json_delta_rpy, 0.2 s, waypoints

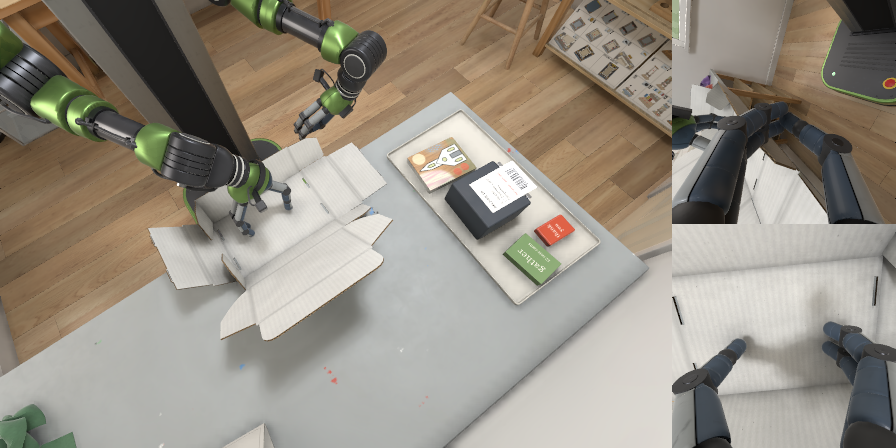R 437 3 809, 24 -5 -97, -3 -100 4, 85, tips 0 -51 146, 12 50 147, -12 50 146. L 301 190 821, -17 -83 -54, -20 56 -80, 0, tips 0 4 144, 12 -4 146, -12 -5 146. Base. Camera 799 -14 1497, -34 17 -92, 58 81 -6

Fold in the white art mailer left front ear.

{"right": {"position": {"x": 1.8, "y": 0.0, "z": -11.6}, "rotation": {"roll": 0.0, "pitch": 0.1, "yaw": 0.4}, "thumb": {"thumb_x": 0.0, "thumb_y": 0.4, "thumb_z": 0.0}, "index": {"index_x": 0.0, "index_y": -0.4, "index_z": 0.0}, "middle": {"middle_x": 0.0, "middle_y": 0.3, "middle_z": 0.0}}, "left": {"position": {"x": 18.1, "y": 0.4, "z": 1.4}, "rotation": {"roll": -0.1, "pitch": -1.5, "yaw": 0.0}, "thumb": {"thumb_x": 0.0, "thumb_y": -0.6, "thumb_z": 0.4}, "index": {"index_x": 0.0, "index_y": 2.1, "index_z": -0.3}, "middle": {"middle_x": 0.0, "middle_y": 0.6, "middle_z": 0.5}}, "base": {"forward": 0.0, "left": -0.1, "turn_left": 0.0}}
